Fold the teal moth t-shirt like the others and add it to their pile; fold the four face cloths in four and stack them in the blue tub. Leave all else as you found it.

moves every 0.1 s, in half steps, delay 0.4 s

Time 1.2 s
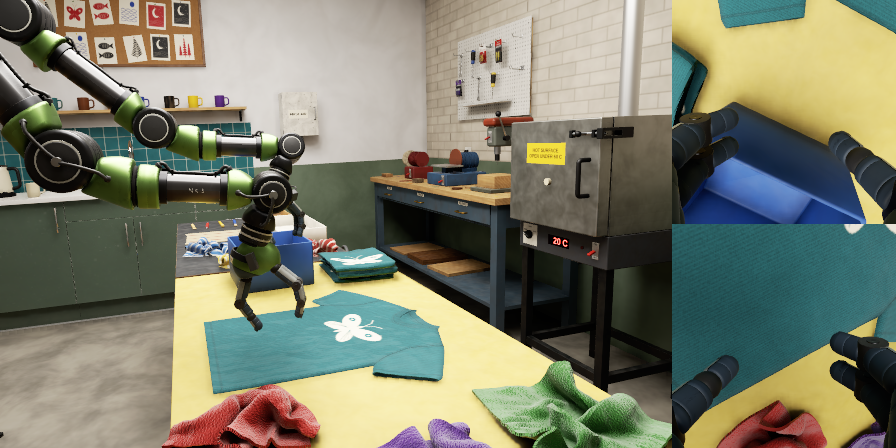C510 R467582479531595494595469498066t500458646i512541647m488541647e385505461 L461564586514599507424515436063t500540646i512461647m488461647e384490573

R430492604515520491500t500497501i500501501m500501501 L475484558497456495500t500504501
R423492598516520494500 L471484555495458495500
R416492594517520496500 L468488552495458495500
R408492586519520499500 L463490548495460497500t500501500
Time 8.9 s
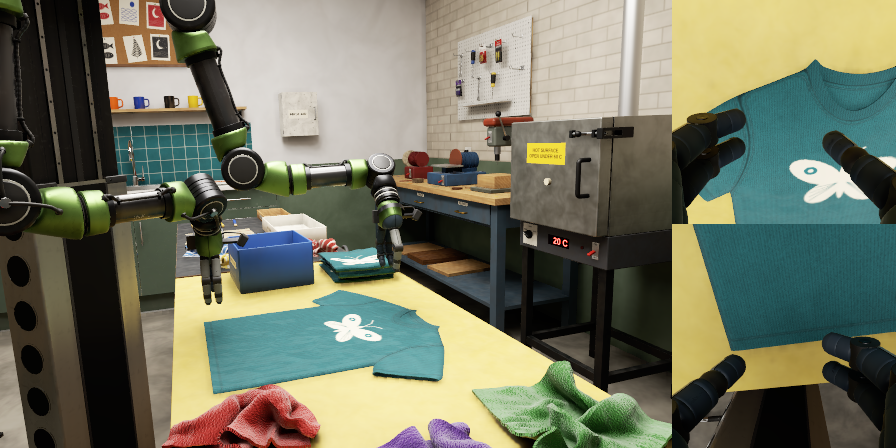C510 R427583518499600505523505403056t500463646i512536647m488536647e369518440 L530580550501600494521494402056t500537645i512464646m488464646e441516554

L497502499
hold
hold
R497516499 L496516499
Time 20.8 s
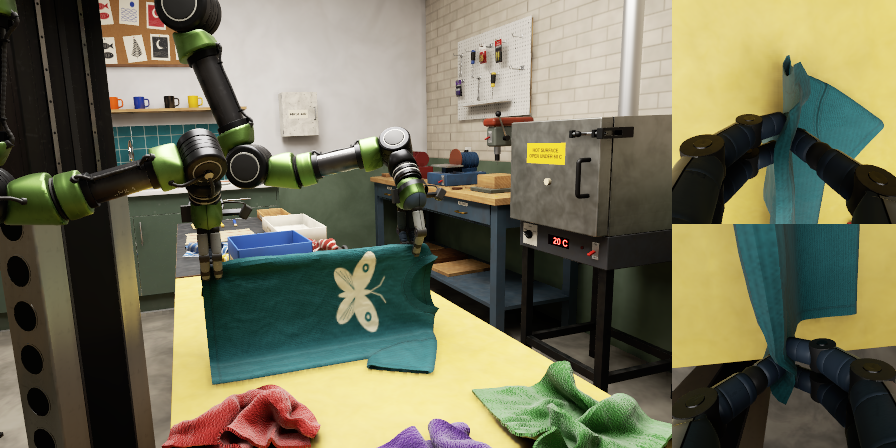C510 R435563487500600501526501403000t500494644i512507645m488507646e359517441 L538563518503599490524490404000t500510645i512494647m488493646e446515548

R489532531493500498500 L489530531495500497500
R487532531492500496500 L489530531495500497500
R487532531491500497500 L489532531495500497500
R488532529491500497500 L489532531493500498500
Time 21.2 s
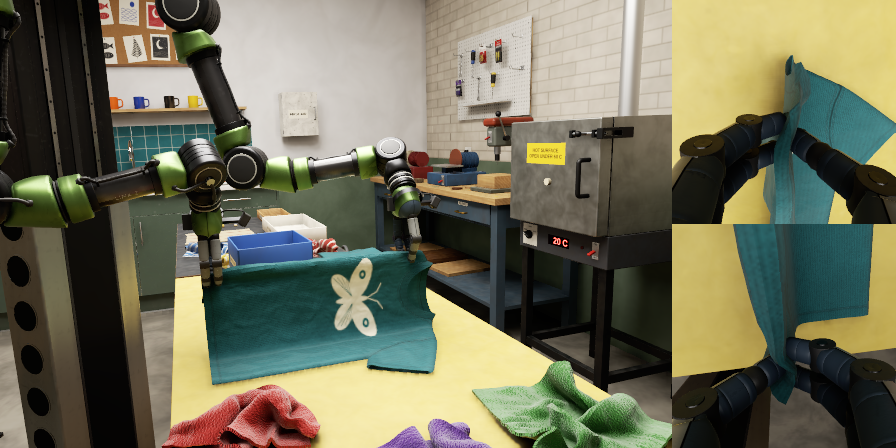C510 R434567491501600495526495404000t500494644i512507645m488507646e360517440 L537567523503599487524486404000t500510645i512494647m488493646e444516549

R488532529493500498500 L489532531
R488532529493500498500 L489532531494500500500
R489530531493500498500 L491530530493500498500
R489532531492500496500 L490530528
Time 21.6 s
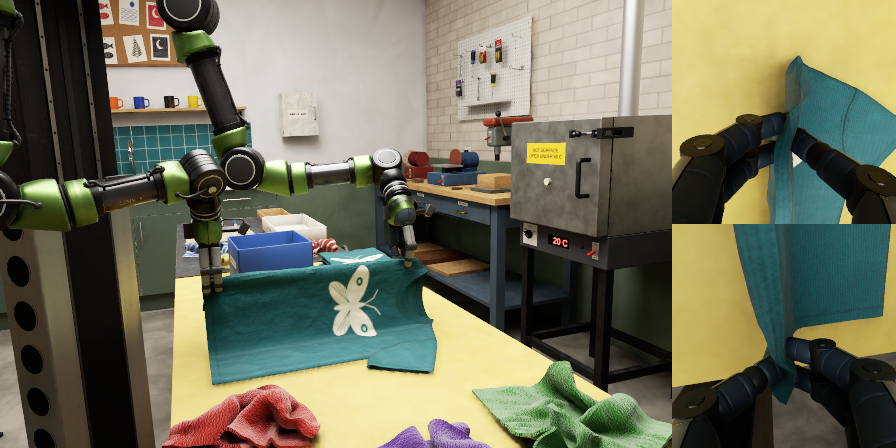C510 R432574497503599489526489404000t500494644i512507645m488507646e363518439 L535573529505598483524483404000t500510645i512494647m488493646e442516551

R487532531493500498500 L489530531495500497500
R489532531493500498500 L488530529495500497500
R489530531493500498500 L489530531493500498500
R488532529491500497500 L489530531
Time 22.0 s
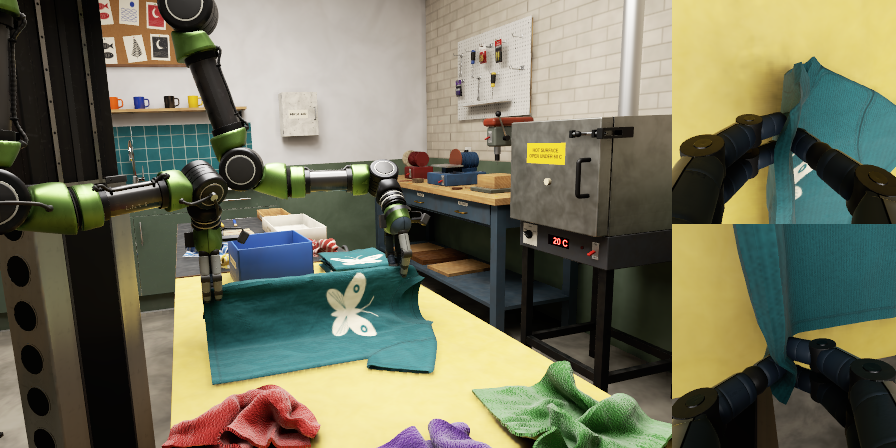C510 R431579502504599485526484405000t500494644i512507645m488507646e367518439 L534579534505598479524479405000t500510645i512494647m488493646e441516553

R487532531491500497500 L489530531494500500500
R488532529491500499500 L488532529496500499500
R489530531493500498500 L488530529493500498500
R489530531493500498500 L488530529
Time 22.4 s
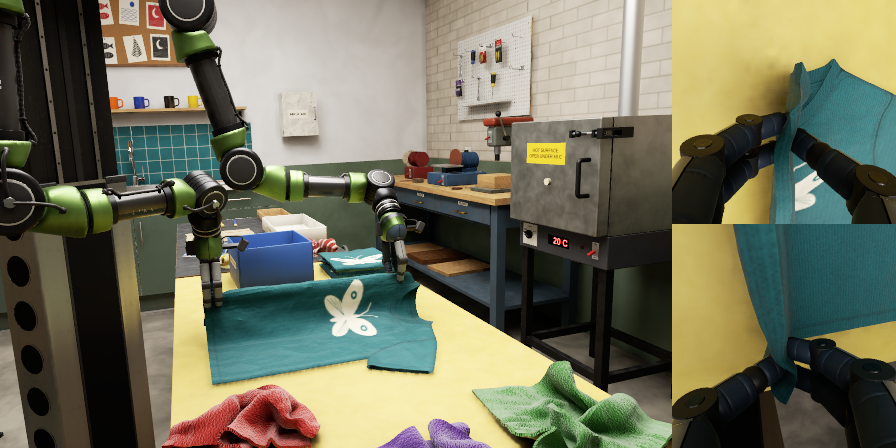C510 R429584507505598481525480405000t500494644i512507645m488507646e370519441 L532584538506597476523476406000t500510645i512494647m488493646e441516554

R486532530492500496500 L489530531495500497500
R488532529492500496500 L488532529495500497500
R488532529493500498500 L488530529493500498500
R490528528493500498500 L489528526
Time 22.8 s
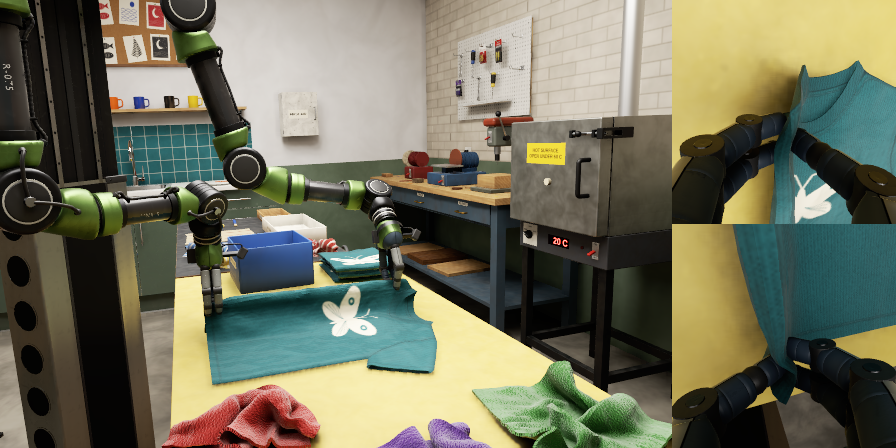C510 R428590512506597475525474407000t500494644i512507645m488507646e374519444 L531589543507596473523472407000t500510645i512494647m488493646e442516556

R489524524493500498500 L491524524496500499500
R491520519 L491520519
R492514513497500499500 L494512514497500499500
L496506508
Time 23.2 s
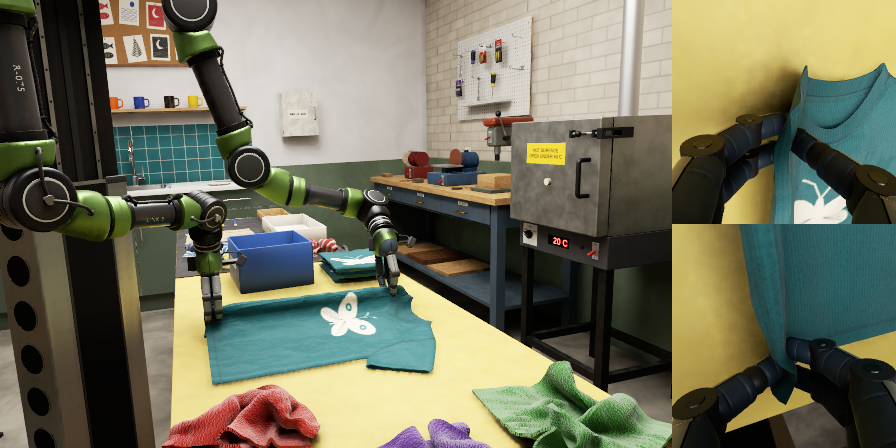C510 R426596518508595470525469408000t500494644i512507645m488507646e378519450 L529596549508595469523468408000t500510645i512494647m488493646e445515558

R497502503
hold
Lm500519490
R497500499
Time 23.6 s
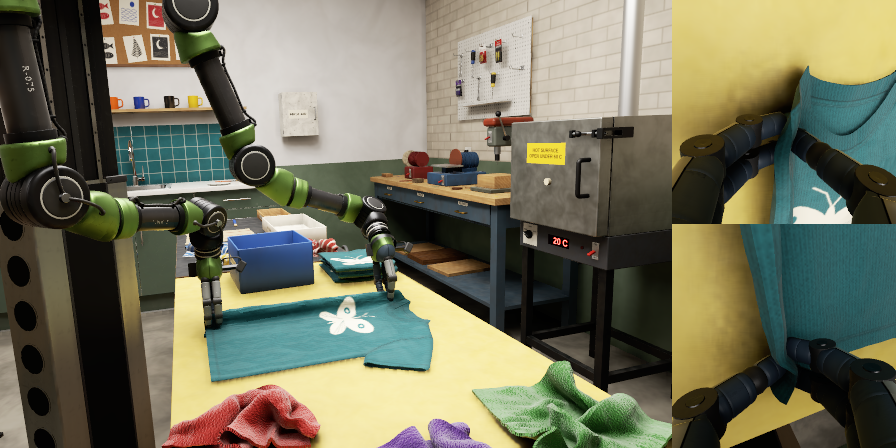C510 R425599521509594467524466409000t500494644i512507645m488507646e380519453 L528599552508594467523466409000t500510645i512494647m488493646e446514560

hold
Rt500518490i500487494m500485493 L498498501t500479488i500518490m500515492
R496498501t500499498i500503499m500502498 L497496503t500497496i500500497m500498498
R495498504t500477502i500522502m500522501 Lt500518500i500480500m500479501
R495496506t500474502i500527502m500523501 L495496506t500526501i500473500m500476501
Rt500469502i500527501m500528501 L495496504t500528502i500474501m500473501
R497496505t500483500i500515500m500515500 L495496506t500515501i500482500m500484500
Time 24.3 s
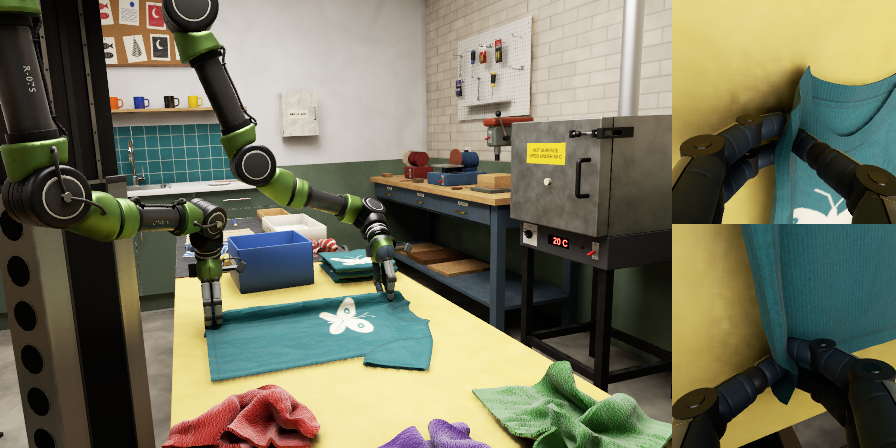C510 R425600521509594467524466409000t500494644i512507645m488507646e380519453 L528599553508594467523466409000t500511645i512494647m488493646e446514560

R495496506t500492500i500506500 L495496504t500505500i500491500
R495496506t500499500i500501500 L497496505i500496500
L497494503i500499500
R497496505 L497494505
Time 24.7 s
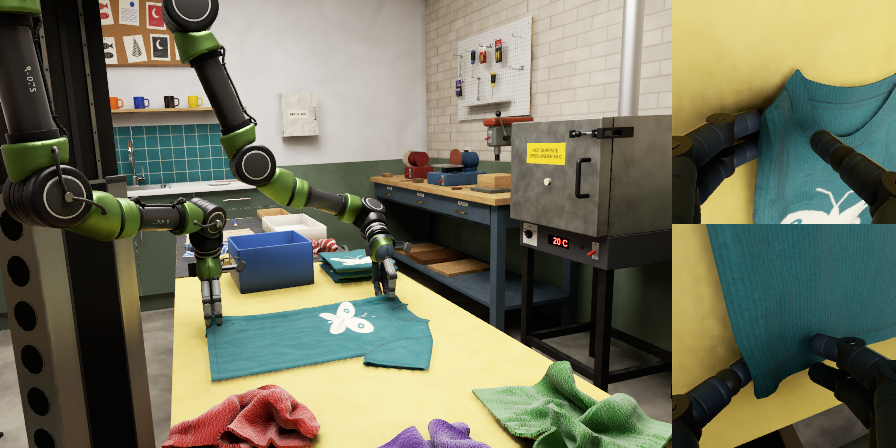C510 R425599522509594467524466409049t500467646i512533647m488532647e380519453 L527599554509594467523466409049t500535646i512470647m488469647e446514560

R497496505 L495494504
R495496506 L495496506
R495496506 L495494506
R494492508503500501500 L496490508503500501500
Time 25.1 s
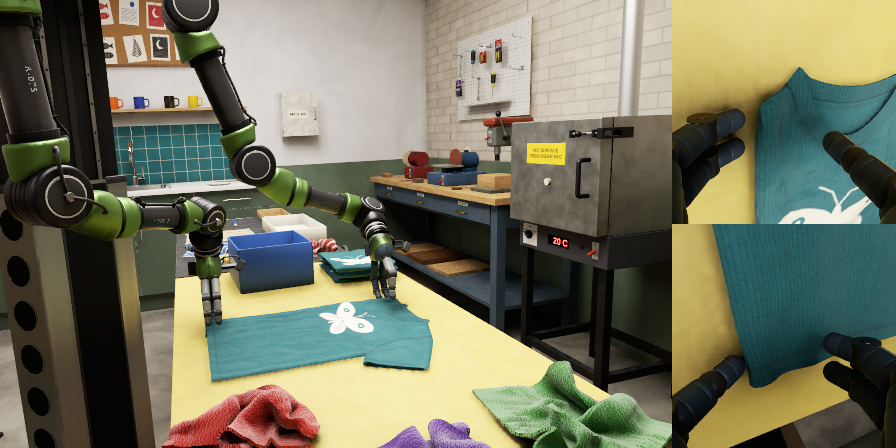C510 R424599523509594467524466409057t500463646i512536647m488536647e380519454 L527599555509594467523466409056t500537646i512464647m488464647e446514561

R495486510504500501500 L495486510504500501500
R494482514507500502500 L492482515507500502500
R492478515509500501500 L491476518509500501500
R492474515511500503500 L492472515511500503500
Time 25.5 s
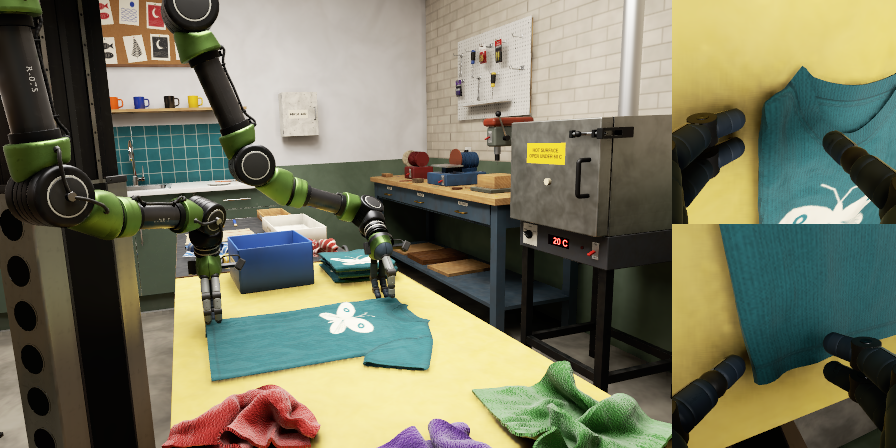C510 R424598524509594467524466409056t500463646i512536647m488536647e380519454 L527598556509594467523466409056t500537646i512464647m488464647e446514561

R494472508514500504500 L493470511514500504500
R497470499518500505500 L497470503516500503500
R499470492521500506500 L497468499518500505500
R501470489523500505500 L498468494518500505500
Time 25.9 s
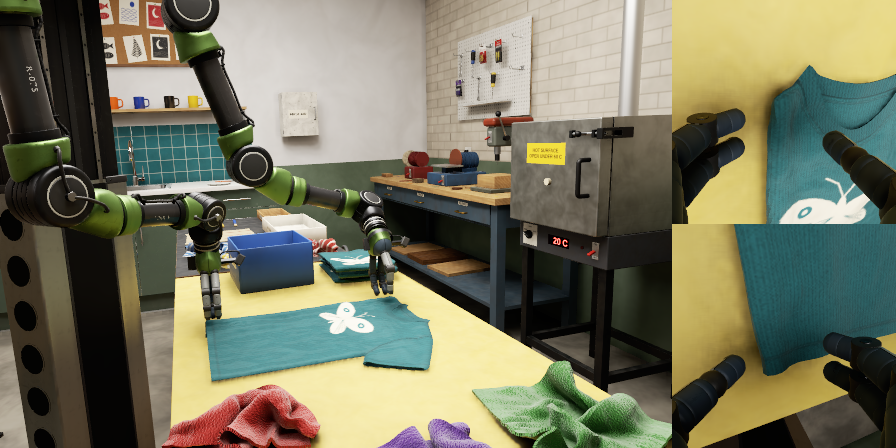C510 R424596526508595470525469408056t500463646i512536647m488536647e380519454 L526596558508595470523469408056t500537646i512464647m488464647e444515560

R502470487521500506500 L498470494518500505500
R501472489520500504500 L500472494516500503500
R499476490516500503500 L501476496513500502500
R500482494511500503500 L499480496511500503500
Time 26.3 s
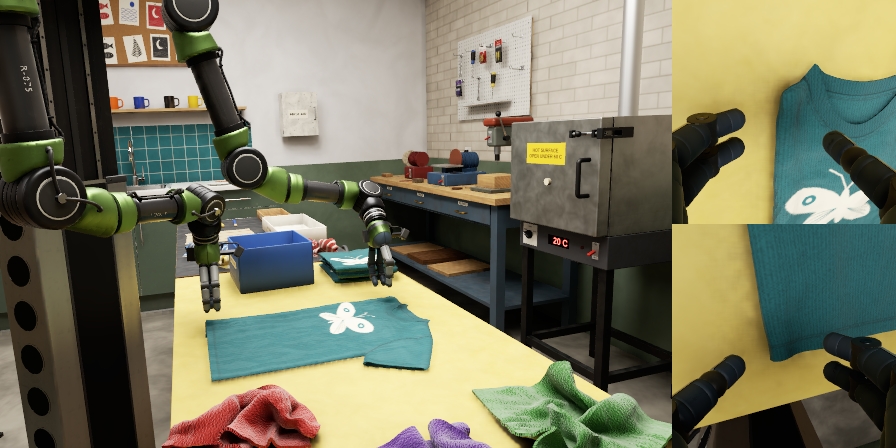C510 R423591527506598480525479406056t500463646i512536647m488536647e378519450 L526591560506598479524478405056t500537646i512464647m488464647e441516558

R498490494507500502500
R499494498 L497492499
L497496499
hold
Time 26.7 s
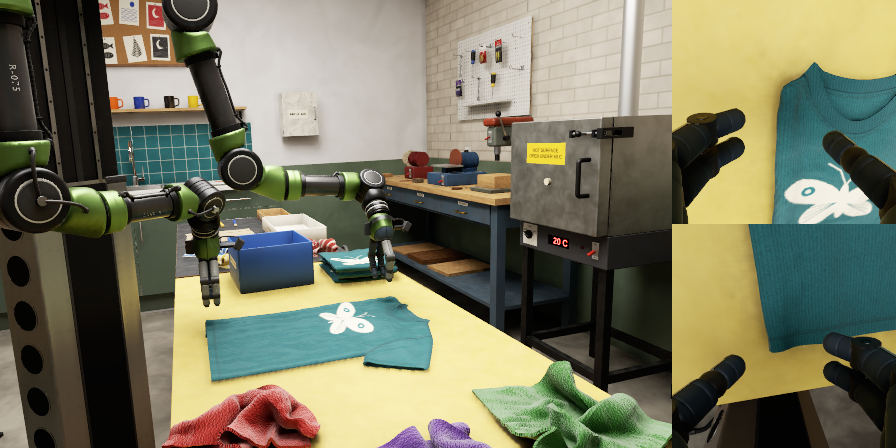C510 R424586526502600492526492404056t500463646i512536647m488536647e374519445 L526586559503599489524489404056t500537646i512464647m488464647e439517556

hold
R503502482 L503500482502500499500
R508502464503498501500 L509502462502498499500
R515506441 L516504436504498501500
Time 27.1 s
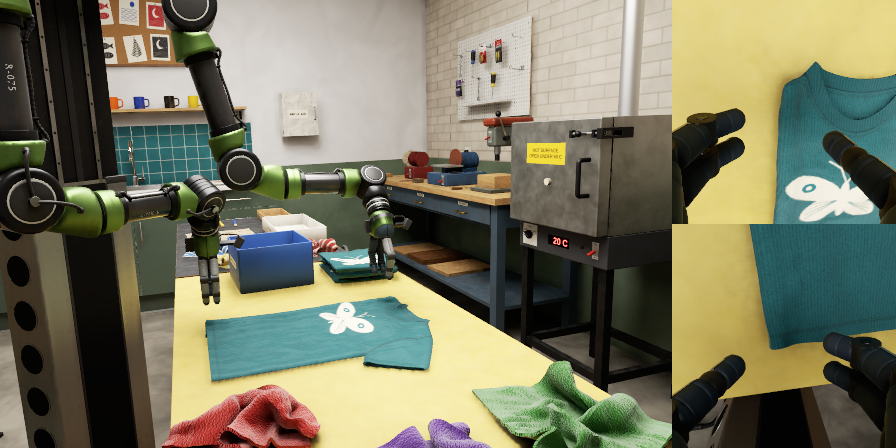C510 R424585525502600495526494404056t500463646i512536647m488536647e374519444 L526585559502600491524491403056t500537646i512464647m488464647e439517556

R520506424504498501500 L520506418504498501500
R523508415 L524506409504498501500
R524510411502498499500 L522506405504496501500
R527508412502498499500 L522506405504496501500
R524508411503498501500 L522506405504496501500
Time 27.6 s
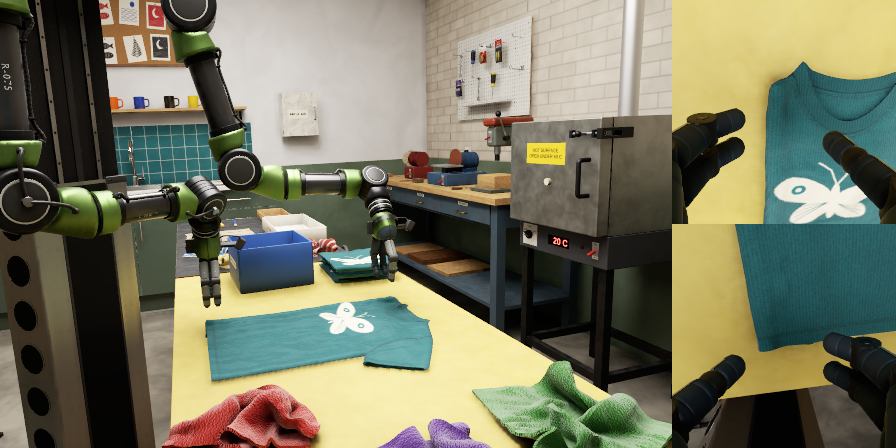C510 R426586519501600496527496404056t500463646i512536647m488536647e370519441 L528586552502600493525493403056t500537646i512464647m488464647e439517554

R525508412503498501500 L525506406504496501500
R525510412 L525508406504496501500
R525516414502498499500 L525514406504498501500
R524524417502498499500 L522522411504498501500
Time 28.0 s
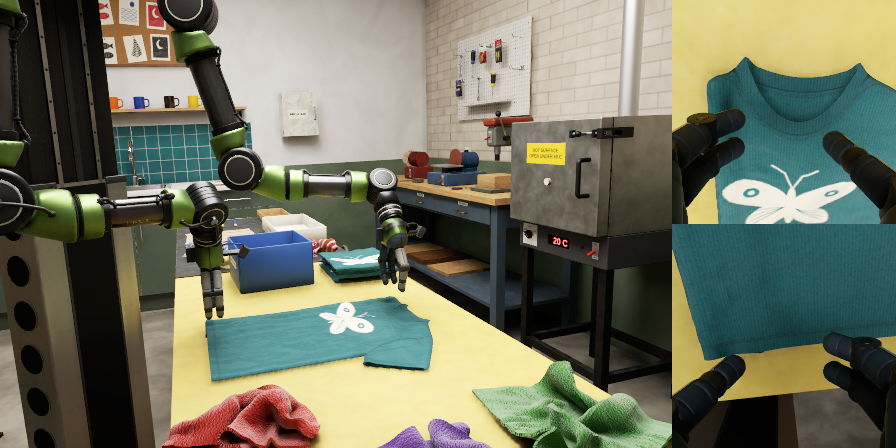C510 R430587504501600498528498404056t500463646i512536647m488536647e364518439 L532587536501600496527496404056t500537646i512464647m488464647e442516551

R517540436 L516538432
R510552457 L510550457
R505552477 L505550477
R503542489 L501542489
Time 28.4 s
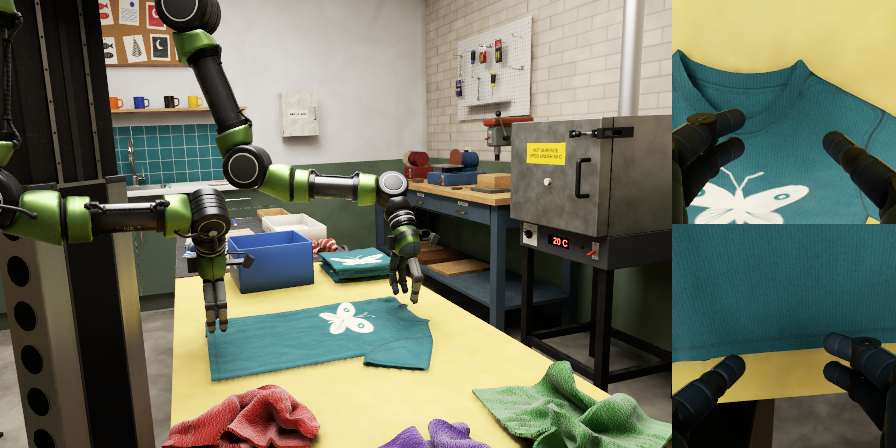C510 R434589491500600500528500404056t500463646i512536647m488536647e361518441 L536589522500600499529499404056t500537646i512464647m488464647e447515547

R501530496 L501528496
R499520498 L499520498
R497514499 L499512498
R497512499 L497510499
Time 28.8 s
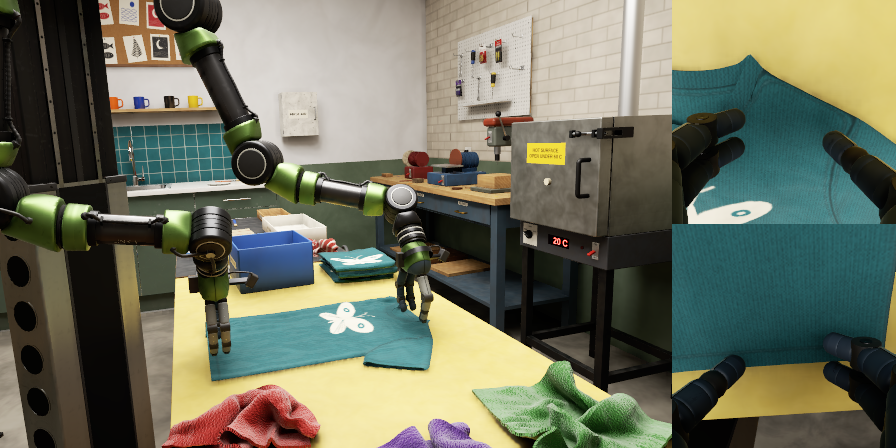C510 R437597482500600501529501404056t500463646i512536647m488536647e362518444 L539597513500600500529501404056t500537646i512464647m488464647e454512544

R497512499 L498510501
R498512501 L498512501
hold
hold
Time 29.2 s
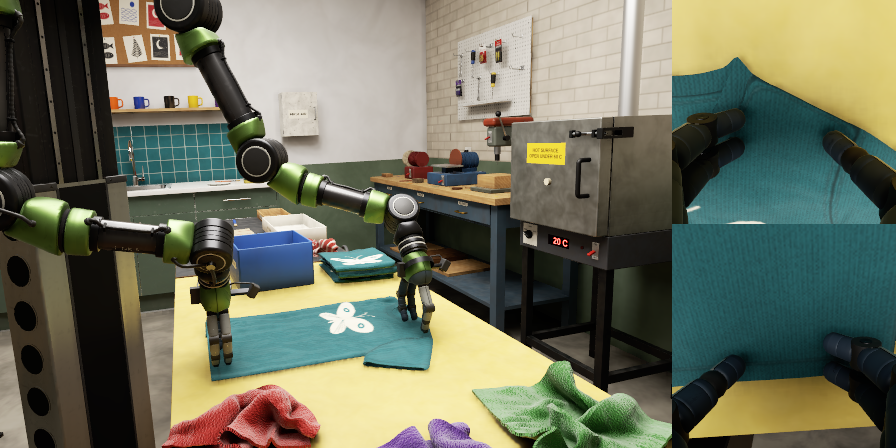C510 R437601482500600500529500404056t500463646i512536647m488536647e363518444 L539601512500600500529500404056t500537646i512464647m488464647e455511543

hold
Rt500504500i500496500m500496500 Lt500496500i500504500m500504500
Rt500505500i500495500m500495500 Lt500495500i500505500m500505500
hold
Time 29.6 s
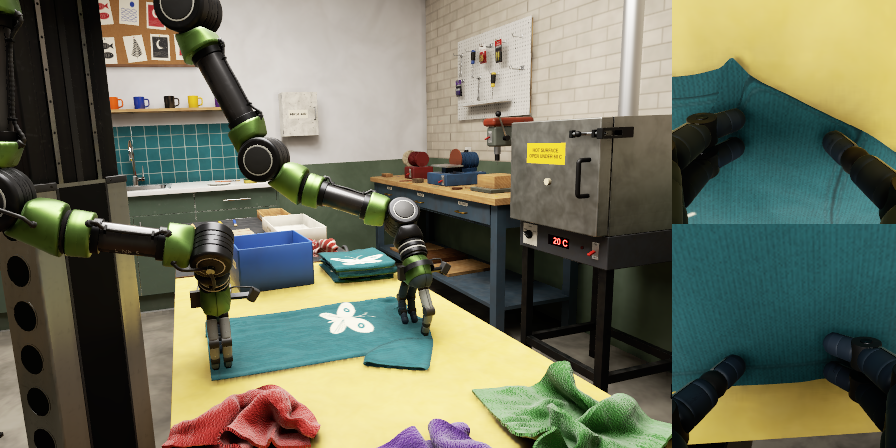C510 R437602482500600500529500404057t500463646i512536647m488536646e363518444 L539602512500600500529500404056t500537646i512464646m488464646e457511543

Rt500505500i500495500m500495500 Lt500495500i500505500m500505500
Rt500505500i500495500m500496500 Lt500495500i500505500m500505500
Rt500505500i500495500m500496500 Lt500495500m500505500
Rt500505500i500495500m500496500 Lt500495500i500505500m500505500
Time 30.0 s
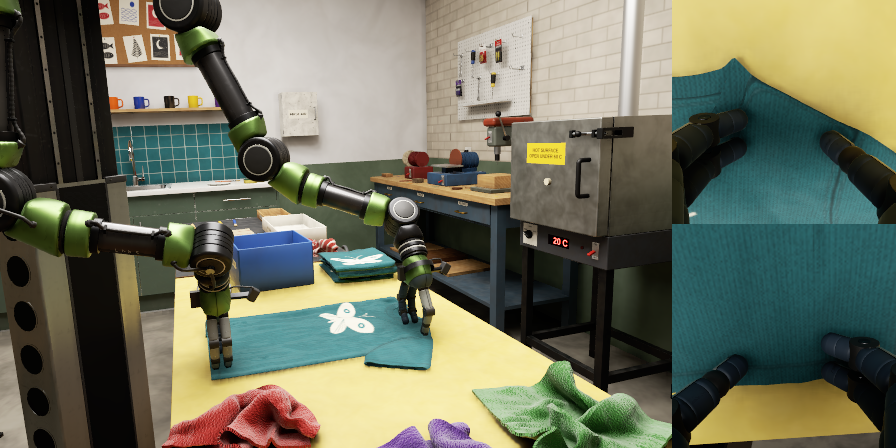C510 R437602482501600500529500404050t500466646i512534647m488533646e364518444 L539602512500600500529500404050t500534646i512467646m488467646e457511543

Rt500505500i500495500m500496500 Lt500495500i500505500m500505500
Rt500505500i500495500m500496500 Lt500495500m500505500
Rt500505500i500495500m500496500 Lt500495500i500505500m500505500
Rt500505500i500495500m500496500 Lt500495500m500505500
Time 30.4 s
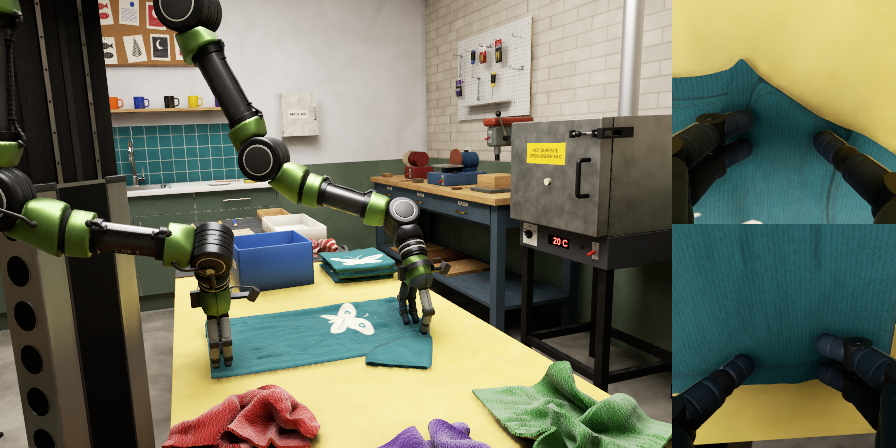C510 R437602482501600500529500404042t500470646i512530647m488530646e364518444 L539602512500600500529500404041t500529646i512471646m488471646e457511543

Rt500505500i500495500m500496500 Lt500495500i500504500m500505500
Rt500505500i500495500m500496500 Lt500495500i500504500m500505500
Rt500505500i500495500m500496501 Lt500495500i500504500m500505500
R497504499t500505500i500495500m500496501 Lt500495500i500504500m500505500
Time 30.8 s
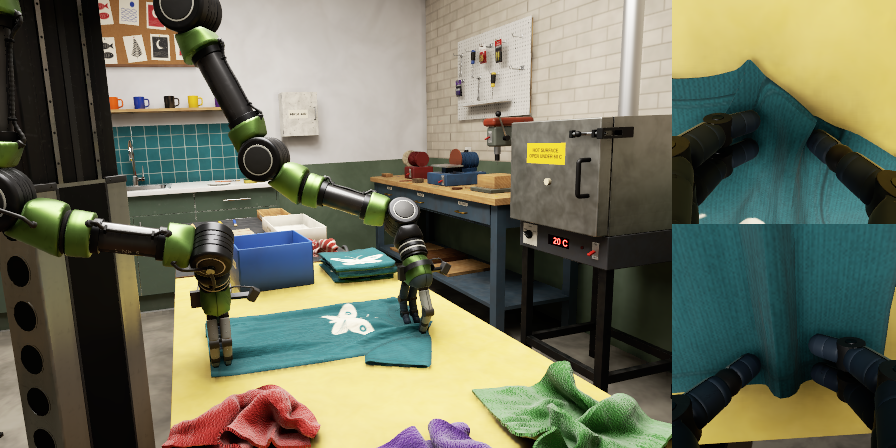C510 R437602482501600500529500404033t500475646i512525646m488526646e364518444 L539602512500600500529500404031t500524646i512476646m488476646e457511543

Rt500505500i500495500m500496500 Lt500495500i500504500m500505500
Rt500505500i500495500m500495500 Lt500495500i500504500m500505500
Rt500505500i500495500m500495500 Lt500495500i500504500m500505500
Rt500505500i500495500 Lt500495500i500504500m500505500
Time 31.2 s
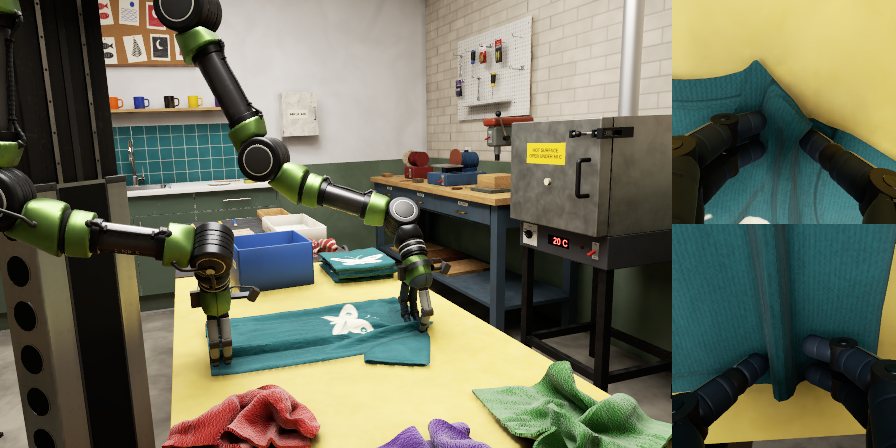C510 R437602482500600500529500404023t500481645i512520646m488521646e364518444 L539602512500600500529500404022t500519645i512480646m488480646e457511543

Rt500505500i500495500m500496500 Lt500495500i500504500m500505500
Rt500505500i500495500m500496500 Lt500495500i500504500m500505500
Rt500505500i500495500m500496500 Lt500495500i500504500m500505500
Rt500505500i500495500m500496500 Lt500495500i500504500m500505500
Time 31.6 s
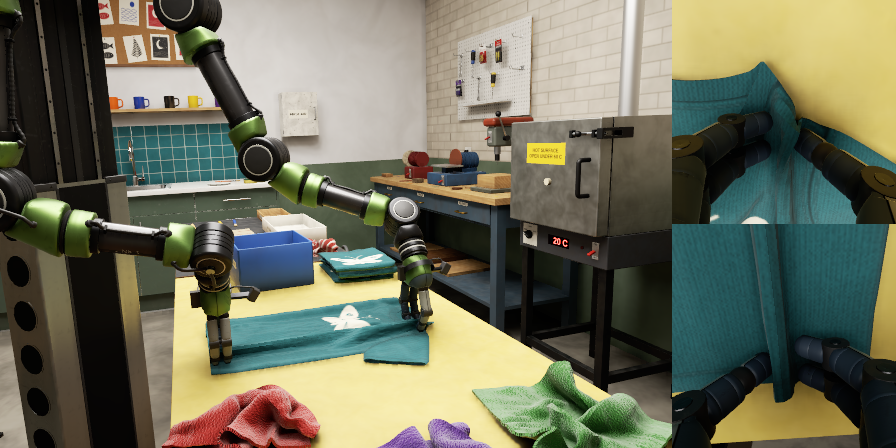C510 R437602482500600500529500404012t500486645i512515646m488516646e364518444 L539602512500600500529500404012t500513645i512484646m488485647e457511543

Rt500505500i500495500m500496500 Lt500495500i500504500m500505500
Rt500505500i500495500m500496500 Lt500495500i500504501m500506500
Rt500500499i500494499m500495500 Lt500500499i500505500m500507499
Rt500500499i500493499m500495500 Lt500500499i500506500m500502499
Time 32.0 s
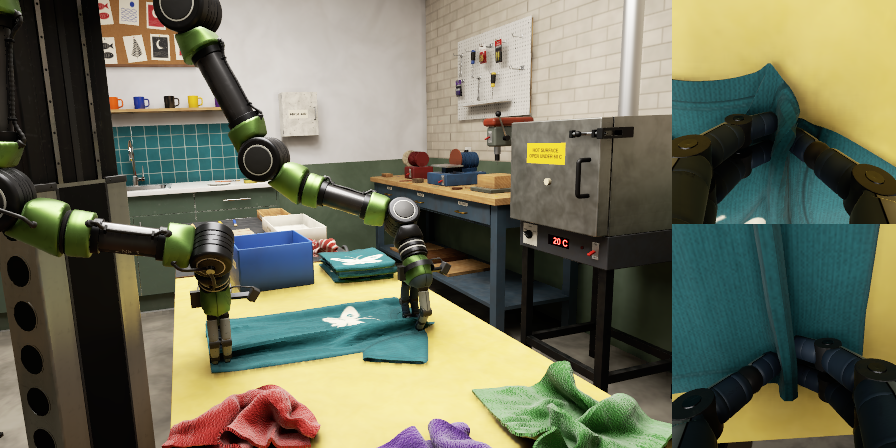C510 R438602482501600500529500404004t500491645i512511647m488513646e364518444 L539602512500600500529500404003t500509646i512488646m488488647e457511543

Ri500498499m500494500 Li500507499
Rm500494500 Li500507499
Rt500501500m500494500 Lt500495498i500505498m500505498
Rt500506498i500495498m500496498 Lt500485493i500512494m500513495
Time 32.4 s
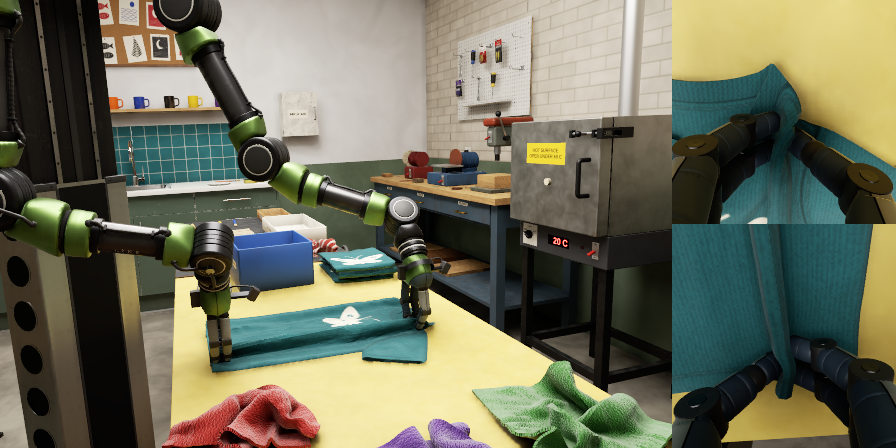C510 R438602482501600500529500404001t500491646i512508647m488510647e364518444 L539602512500600500529500404001t500509646i512491647m488491648e457511543

Rt500515492i500487494m500489494 Lt500476487i500518490m500520491
Rt500524486i500480490m500482490 Lt500474484i500521488m500521489
Rt500526484i500478489m500480489 Li500521489
Rt500525486i500480490
Rt500524486
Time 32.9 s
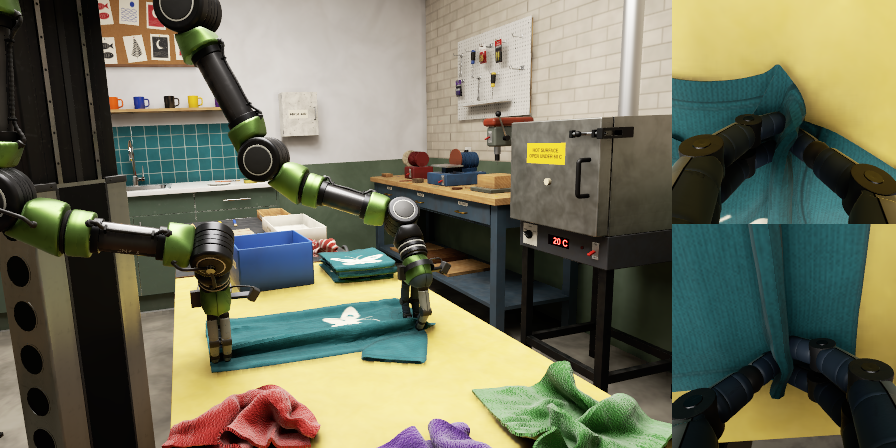C510 R438602482500600500529500404000t500490646i512508647m488506647e364518444 L539602512500600500529500404000t500509646i512493647m488491647e457511543

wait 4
R496494501 L496494501
R495484504 L495482506
R491470511 L495470512
R489462518 L494460521
R486458528503500501500 L490456528502500499500
R487458531 L487456533504500501500
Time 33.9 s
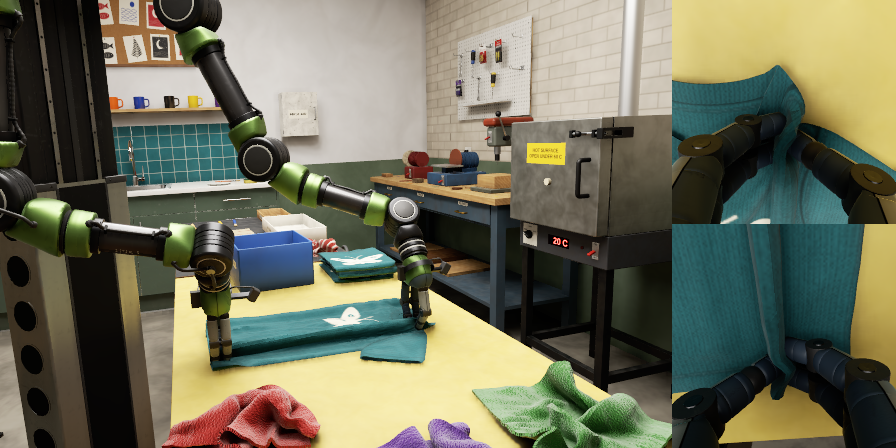C510 R438602482500600500529500404000t500492644i512505646m488506646e364518444 L539602512500600500529500404000t500507645i512494647m488493646e456511543

R487458533504500501500 L487458533
R487460533504500501500 L490460535504500501500
R486462534505502503500 L490460535504502501500
R486462536505502503500 L488460535505502503500
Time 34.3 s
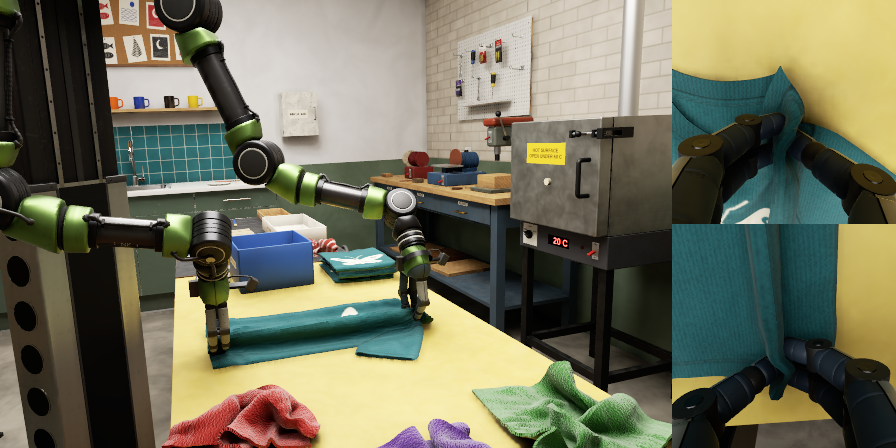C510 R436596485500600501529501404000t500492644i512505646m488506646e361518443 L538596516500600501529500404000t500507644i512494647m488493646e451513545

R486460536505502503500 L486460536505502503500
R486460536504500501500 L488460535
R486460534504500501500 L488460535504500501500
R486462534504500501500 L488460535504500501500
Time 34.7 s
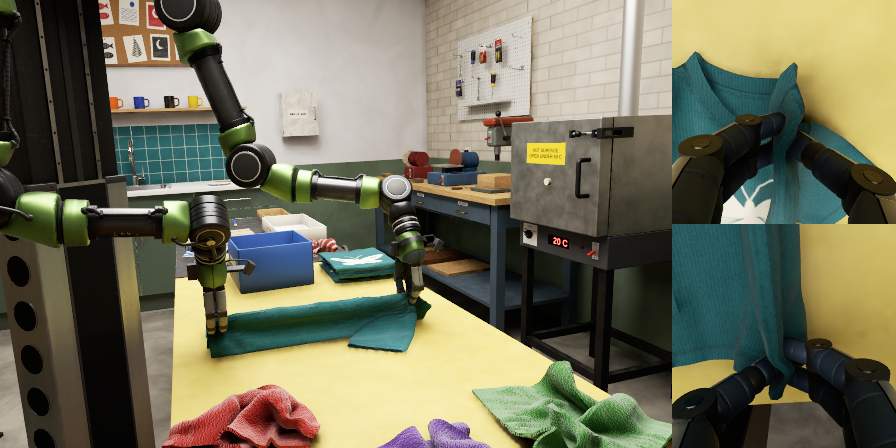C510 R434589491499600503529503404000t500492644i512505646m488506646e361518441 L536589522500600503529503404000t500507644i512494647m488493646e447515547

R486462534504502501500 L488460535504500501500
R486462536504502501500 L488460535504502501500
R486462536504502501500 L488460535504502501500
R486460536505500503500 L486460536505502503500t500476486
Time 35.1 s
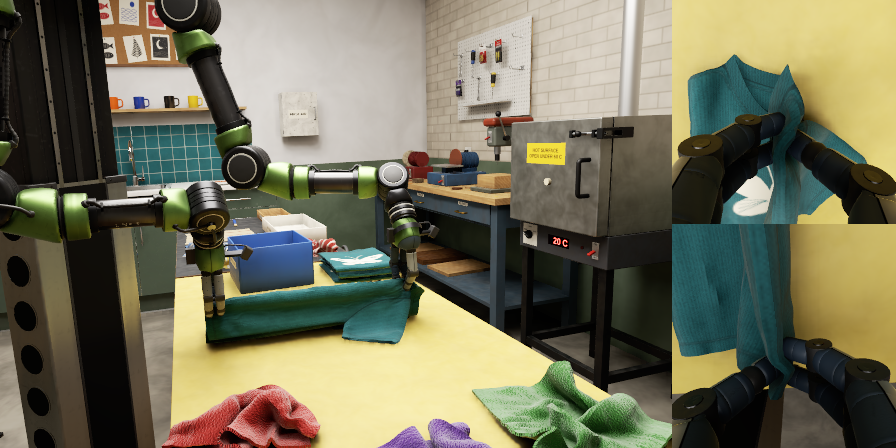C510 R432582497499600505528505404000t500492644i512505646m488506646e361517440 L534582528499600505528505404000t500507644i512494647m488493646e444516548

R486460536505500503500 L488460535
R488460535 L488460535505500503500
R486462534504502501500 L488460535504500501500
R486460534504502501500 L488460535504502501500
